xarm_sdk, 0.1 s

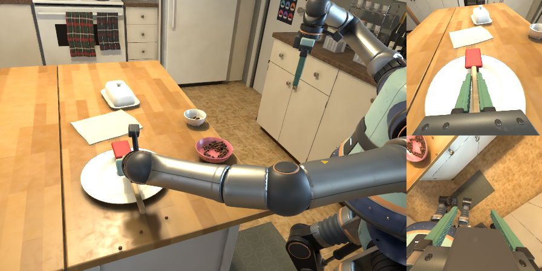R 332 -211 1083, 0 0 -100, 0 -100 0, 80. L 700 263 908, 59 -58 -56, -70 -72 1, 13. Camera 309 796 1427, 27 -80 -54, -92 -37 9
right.set_servo_cartesian([332.4, -210.7, 1082.6, -179.9, -0.1, -0.1])
right.set_gripper_position(850)
left.set_servo_cartesian([700.0, 262.6, 908.5, 179.2, -55.7, -43.5])
left.set_gripper_position(136)

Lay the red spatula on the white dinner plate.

right.set_servo_cartesian([332.4, -210.6, 1082.5, -179.9, -0.1, -0.1])
left.set_servo_cartesian([700.7, 263.3, 906.5, 179.2, -55.6, -43.5])
left.set_gripper_position(0)
